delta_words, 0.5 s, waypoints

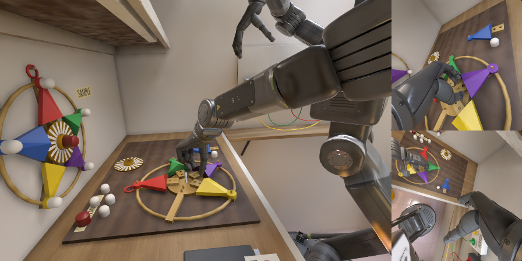R 215 -61 741, 40 91 -7, -89 40 23, 96, tips 15 -12 123, 21 106 124, 4 106 125, -13 107 122, -28 104 102. L -12 302 534, 0 100 0, 65 0 -76, 31, tips 15 -24 124, 24 -70 125, 7 -70 125, -10 -41 63, -22 -40 58. Base. Camera 1211, -1 31 95, 100 4 0

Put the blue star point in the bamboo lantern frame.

R right 0 L right 30 up 40 away 80 cw 14t500501500i500501500m500500500r500500502l501501502 B500500500
